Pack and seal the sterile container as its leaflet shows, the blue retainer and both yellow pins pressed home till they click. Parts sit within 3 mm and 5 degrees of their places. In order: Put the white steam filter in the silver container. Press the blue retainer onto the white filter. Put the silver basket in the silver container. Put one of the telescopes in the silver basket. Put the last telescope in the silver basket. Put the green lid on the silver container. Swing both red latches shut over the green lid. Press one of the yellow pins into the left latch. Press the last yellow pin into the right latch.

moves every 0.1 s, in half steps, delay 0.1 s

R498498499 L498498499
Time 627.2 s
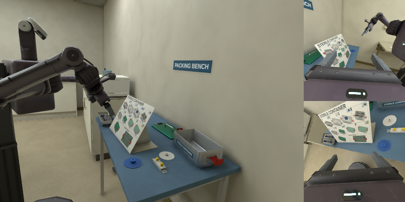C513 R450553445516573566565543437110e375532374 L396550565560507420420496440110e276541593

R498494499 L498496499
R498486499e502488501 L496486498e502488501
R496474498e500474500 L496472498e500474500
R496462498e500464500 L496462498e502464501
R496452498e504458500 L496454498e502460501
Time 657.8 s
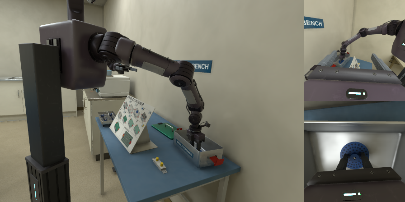C513 R576624478512599506544500410041e534507426 L464510541568507427427496432110e341500556

hold
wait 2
R497482498 L487512506502498501500
R497460498499500497500 L477526516504492505500
R496436500502498492500 L462546529508486507500
R492418498507496488500 L450562538512480512500
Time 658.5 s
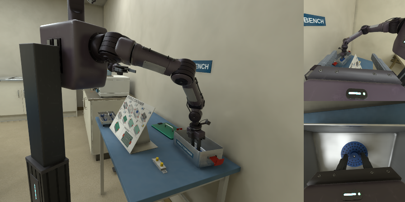C513 R575617478515599506544499410041e535503421 L460516545572511431431496427110e336499554

R482414492508494486500 L440572546514474515500
R468424484509492484500 L437578551517470519500
R451444473511492481500 L438584554516466523500
R434458466513492478500 L439584557516460528500
R418470461515490474500 L437582556514458531500
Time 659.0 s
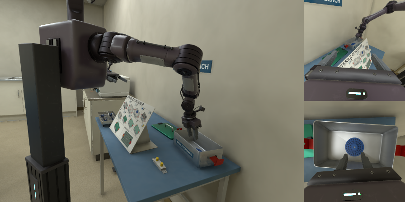C513 R565598472531594517550499413041e532493397 L444538560584536459457497410110e321494544

R410476459518488473500 L434582557513458533500
R409482458517488475500 L435580555511460532500
R413482463517488475500 L439574552508462530500
R421484468517490480500 L445570547503464530500
R430486469515492483500 L451562541503468527500
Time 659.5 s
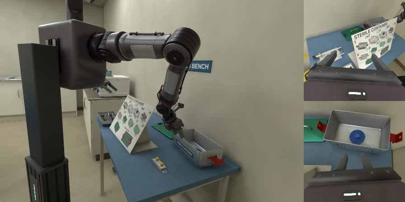C513 R542593462549580535559500419041e522485379 L427559574578562494494498400110e313490538

R436488472512492484500 L454560538502470524500
R434488471512492484500 L452568542501468526500
R429486467513494486500 L447580543497464528500
R441488470509496489500 L450590542494466529500
R459492478507496492500 L455594541495468527500
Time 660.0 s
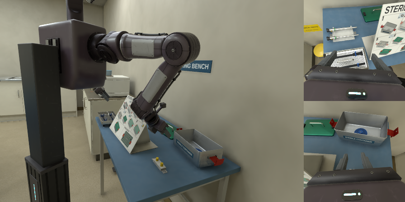C513 R524589453556570545563499422041e524489381 L414580586558580514526499403110e315493539

R476498490 L469590533494472522500
L482580522495478516500
R498500499501500498500 L493562512498486511500
L499540506499492506500e525516517
R498500499 L501520503500496504500
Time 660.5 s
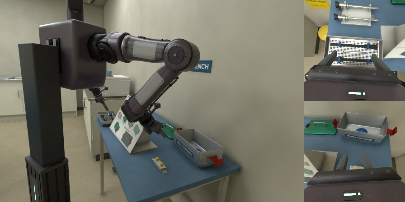C513 R521589452557568546564500423041e524492383 L409600593543588520543500409110e323501545

L500504500
L499500497500500500500
hold
L499498497
hold
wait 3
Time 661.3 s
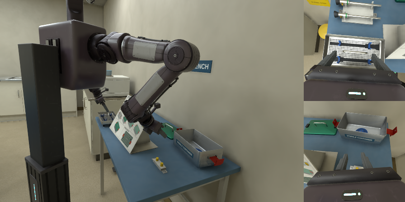C513 R521589452557568547564500423041e524492383 L410601593542588520543500410110e324501545

hold
R499500497 L499498497
hold
R499500497
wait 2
L503512499
L509528501
L512538500
L511540502
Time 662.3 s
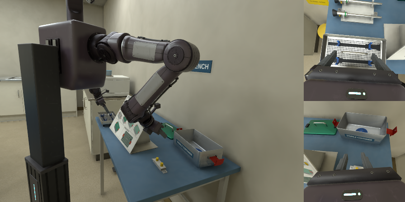C513 R521589452557568547564500423041e524492383 L411606593542588520543500410110e327504547

L506534501
L504522500
L503510499
hold
hold
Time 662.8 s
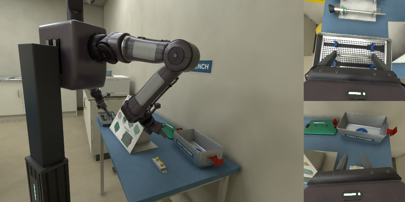C513 R521589452557568547564500423041e524492383 L413612594542588520543500410110e329508547

L498498499500500500460
L498498499500500500460
L498498499500500500460
hold
L499498497500500500460
L498498499500500500460
L498498499500500500490
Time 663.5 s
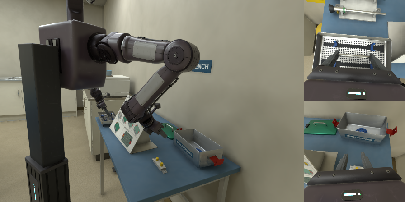C513 R521589452557568547564500423041e524492383 L413612594542588520543500410097e329508547

L499498497500500500490
L499498497500500500490
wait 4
L498486499
L498472499
L500452500
L501436498
L500418500
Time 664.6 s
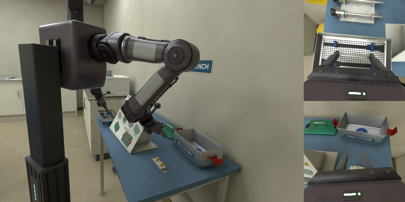C513 R521589452557568547564500423041e524492383 L413603594542589520543500410097e326504547

L499406497
L498398499
L495396497
L493392496
L490392494
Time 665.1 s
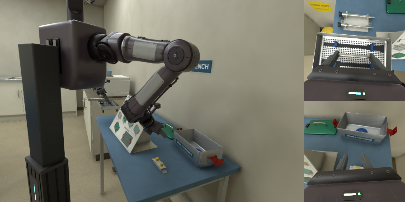C513 R521589452557568546564500423041e524492383 L412576593542589520543500410097e320494544

L484394491
L478396487
L471398483
L461402479
L448414474
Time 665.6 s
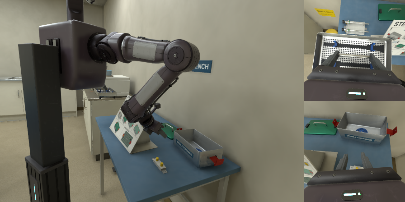C513 R521589452557568547564500423041e524492383 L406551590542589520543500410097e314488539

L438428468
L432446465
L433464468
L446480473
L463490481e480496463
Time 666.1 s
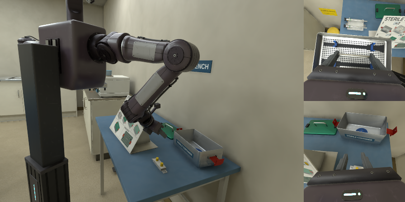C513 R521589452557568547564500423041e524492383 L388537582542588520543500410097e302480521

L483496490
hold
hold
L499496497
hold
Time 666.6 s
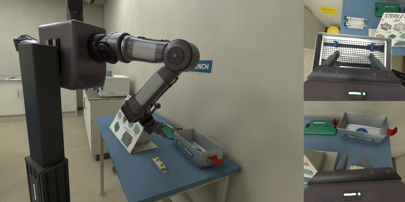C513 R521589452557568546564500423041e525492383 L386537581542589520543500410097e301480519

L497494494
hold
hold
hold
hold
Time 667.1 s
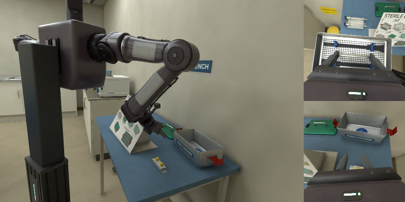C513 R521589452557568547564500423041e525492383 L385536580542588520543500410097e300480518

B501500494
B503500484
B506499472
B508499462
B510498452
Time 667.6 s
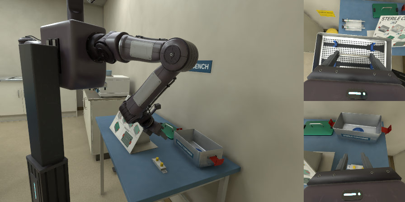C513 R522589446560568543559500419041e523492379 L395536583543588517537500407097e305480524

B511498443
B512498436
B514498431
B515498426
B515497423
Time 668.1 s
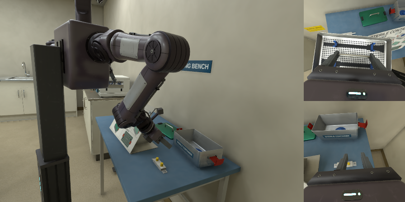C513 R526589421569568526535500406041e507492354 L438536586546588505512500401097e338480554

B515497423
B515497424
B514498426
B513498431
B513498437
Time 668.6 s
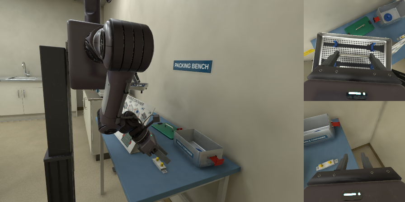C513 R521589393573568505507500400041e484492334 L484537576546589492483500401097e379480574

B511498444
L498496498500500498500 B509498453
B507499462
B506500473
B503500484
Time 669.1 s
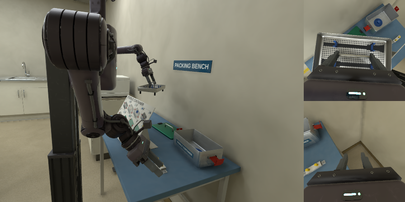C513 R515589378573568494491500400041e470492327 L508537564544588485467500405097e401480579

hold
hold
L507500494 B500500500
L521504486500498500500
L539508475500494500500
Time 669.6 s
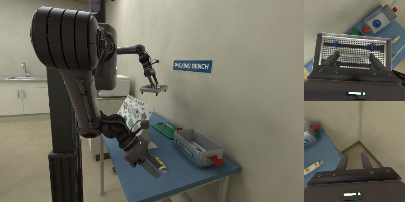C513 R514589377573568492490500401041e467492326 L512537562544588484466500406097e409481581

L553512465500494500500
L559518451500492500500
L562520438499488498500
L558520424499486498500
L553520413500486500500
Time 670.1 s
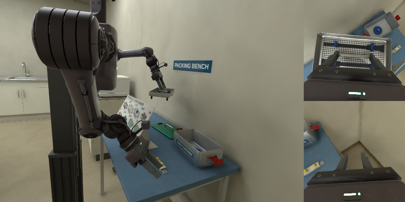C513 R514589377573568492490500401041e467492326 L529543548546588489476500403097e430487585

L547520406500484500500
L544520403499482498500
L542520404499480498500e618518468
L543520406500478500500e620502461
L548520408500478500500e621486449
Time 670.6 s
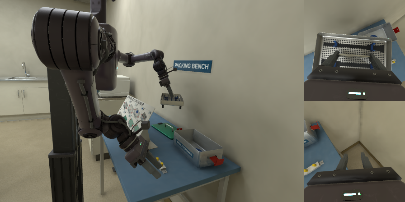C513 R514589376573568492489500401041e467492326 L543550522547588498495500400097e462492579

L553522411498480501500e615472436
L556522414500480500500e613460426
L557522418499478498500e603456414
L557522418499480498500e590468405
L555528421500482500500e580484398
